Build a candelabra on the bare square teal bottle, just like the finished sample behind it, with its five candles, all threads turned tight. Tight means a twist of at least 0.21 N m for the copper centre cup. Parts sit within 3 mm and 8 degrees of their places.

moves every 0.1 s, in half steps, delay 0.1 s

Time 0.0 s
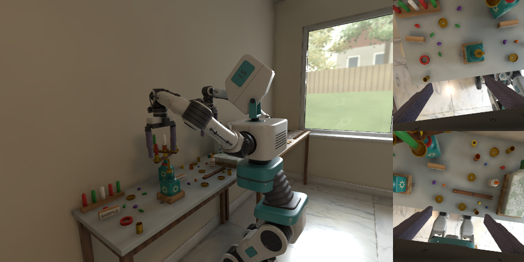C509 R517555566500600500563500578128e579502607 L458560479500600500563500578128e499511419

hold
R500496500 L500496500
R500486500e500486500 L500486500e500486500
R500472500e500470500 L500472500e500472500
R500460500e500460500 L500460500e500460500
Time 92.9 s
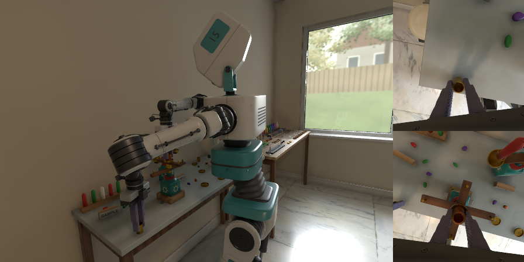C509 R460572505500600500560500580031e504504566 L436624435500600500533500594026e458529368

R500500500500604500500
R500500500500604500500e503486499
R500500500500604500500
R500500500500604500500
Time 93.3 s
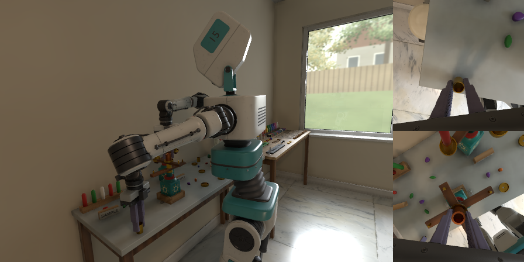C509 R460572505500600500599500514031e504501565 L436624435500600500533500594026e458529368

R500500500500604500500e504482497
R500500500500604500500
R500500500500598500500
R500500500500562500500
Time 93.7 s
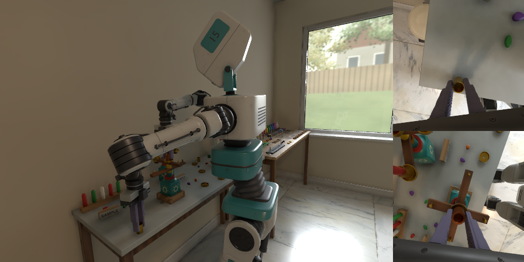C509 R459572505500600500580500440031e505498565 L436624435500600500533500594026e458529368

R500500500500524500500
hold
hold
R500500500500502500514
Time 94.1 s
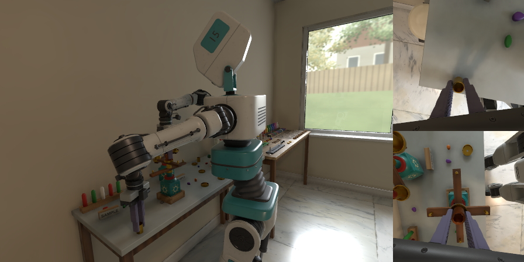C509 R459572505500600500562500421031e505497564 L436624435500600500533500594026e458529368

hold
hold
R500498500
hold
hold
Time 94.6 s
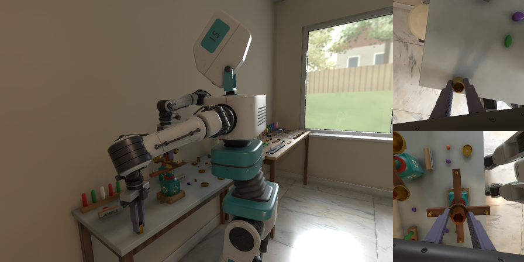C509 R460572505500600500561500421045e505497564 L436624435500600500533500594026e458529368

hold
R500480500 L500484500
R502462501499500502520 L499470502
R506464505 L495460511
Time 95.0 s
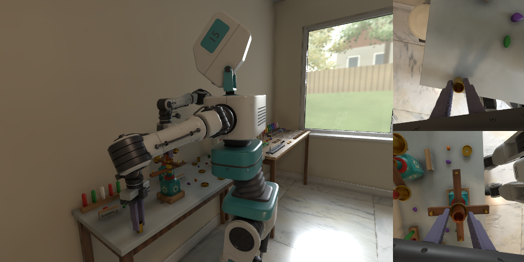C509 R459569505500600500561500421045e505496564 L436622435500600500533500594026e458529368

R511476514500498500500 L487454520
R522486531501494498500 L483440534500498500500
R535492549501490498500 L479426541
R546502568500486500500 L477416545e472482533
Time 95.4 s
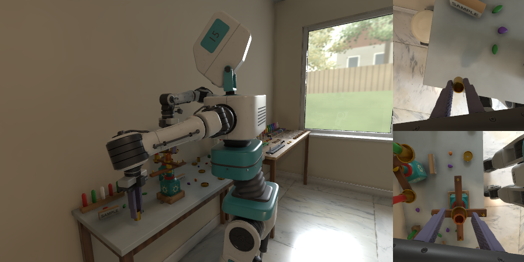C509 R463565510500600500564500423065e508493568 L433610440500600500532500595026e456527370

R552512583500484500500 L475414548e468476536
R552524587500482500500e567514570 L475412548
R549530588501482498500 L476412546500498500500
R547536584501482498500 L476416546
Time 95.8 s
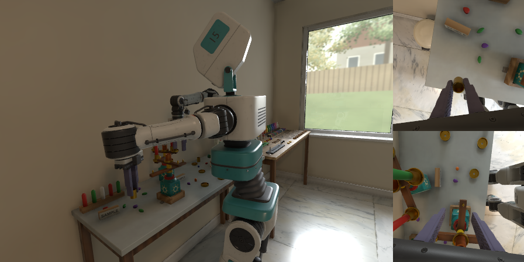C509 R474568528499600500573501432065e521495583 L428591450500600500532500595026e450522377

R547546584501482498500 L476424542
R542548584501484498500 L481438533
R541552583501484498500 L488458523
R540554581500482500500 L494476512
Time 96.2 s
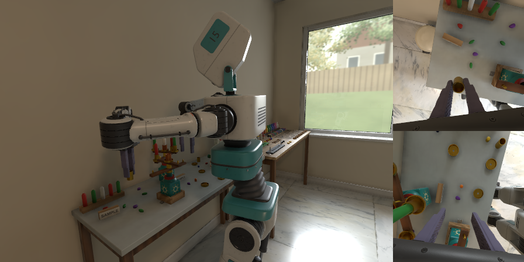C509 R483578547500600500581500442065e537502596 L423576458500600500531500595026e444518386

R538556580500482500500e571530527 L496488507
R536560579501482498500e564522519 L498496504
R533562577500484500500
R531562576502484501500
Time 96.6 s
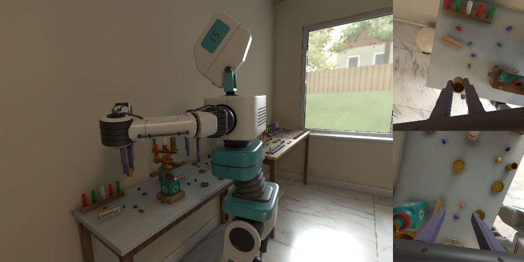C509 R491591565500600499588500453065e553509603 L423573460500600500531500595026e443517388

R533564577502482501500
R531568576500482500500
R530570574500482500500
R527568570502484501500
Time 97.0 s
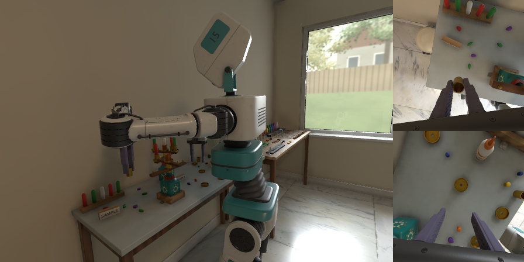C509 R498605582500600499594500465065e565516605 L422573460500600500531500595026e443517388

R525564566503484499500
R518552552500488500500
R511536535500492500500e504502500
R506520519502494501500
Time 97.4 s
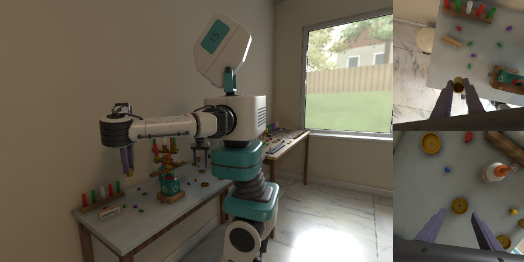C509 R503618594500600499597500475065e570520605 L422573460500600500531500595026e443517388

R502510510
hold
hold
L500498500
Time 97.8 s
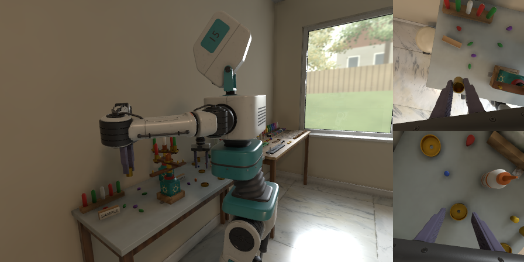C509 R503620596500600500597500478065e570520605 L422573460500600500531500595026e443516388

hold
R500504500
R500520500
R501536498
R501534498
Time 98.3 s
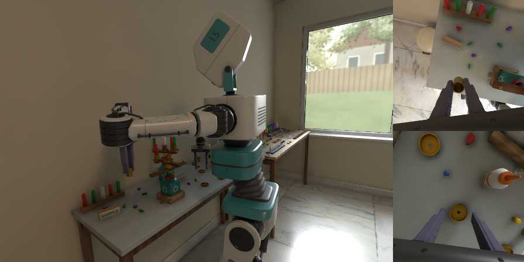C509 R503623596500600500597500477065e570521605 L422573460500600500531500595026e443516388

R500520500
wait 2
R500500500500500500460
R500500500500500500460
R500500500500500500460
hold
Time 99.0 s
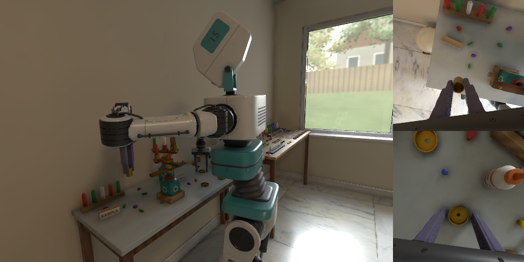C509 R503627596500600500597500477065e568523605 L422573460500600500531500595026e443516388

hold
R500500500500500500460
R500500500500500500490
R500500500500500500490
R500500500500500500490
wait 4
R501486498
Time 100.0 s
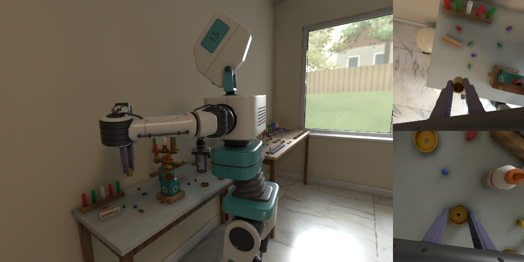C509 R503627596500600500597500477047e568523605 L422573460500600500531500595026e443516388

R500472496
R498464486500498500500
R498462470500494500500
R491452451500490500500
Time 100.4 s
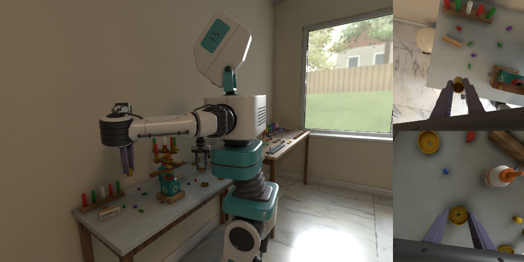C509 R503622595500600500598500478047e570521605 L422573460500600500531500595026e443516388

R488440436498488499500
R481432427499488497500
R476430425501488498500e462474499
R469432424500486500500e454470497
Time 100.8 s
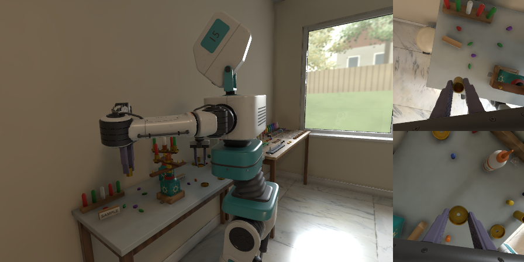C509 R501610582500600500599500486047e568518605 L422573460500600500531500595026e443516388

R465434424498486499500
R460436424498488499500
R453436425498488499500
R450440427500486500500
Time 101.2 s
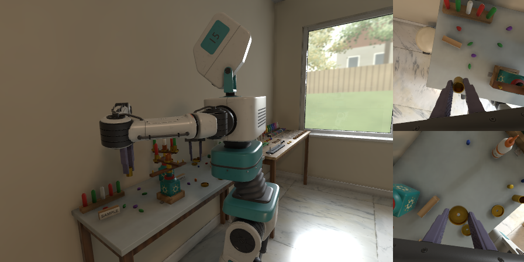C509 R493595565500600500600500496047e556511604 L422573460500600500531500595026e443517388

R444442429500486500500
R439446431499488502500
R435450433497488501500e422468460
R430452435498486499500
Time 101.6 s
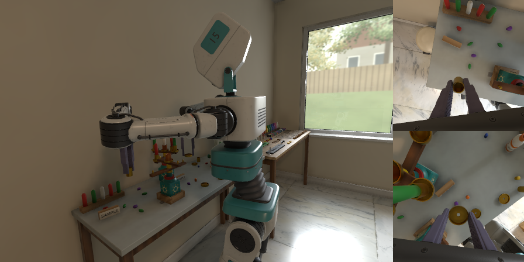C509 R481582549500600501600500506047e538505597 L422573460500600500531500595026e443517389

R424454437499486502500
R421460439499486502500
R418464445499488502500
R416470448499488502500
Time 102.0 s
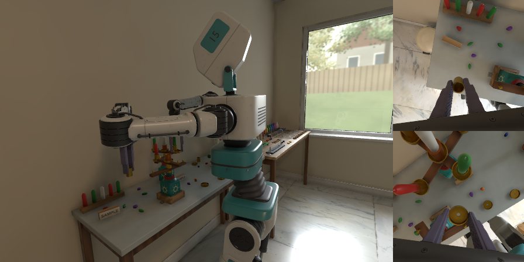C509 R465572535501600500599499517047e521500585 L422573460500600500531500595026e443516388

R417474456501488503500
R432482466501490503500
R453490478501494503500
R473496491499496502500
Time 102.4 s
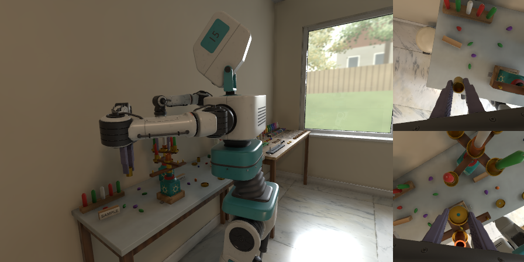C509 R448566524501600500597499525047e508499570 L422573460500600500531500595026e443516388

R486498497
R494500499
hold
R498500499
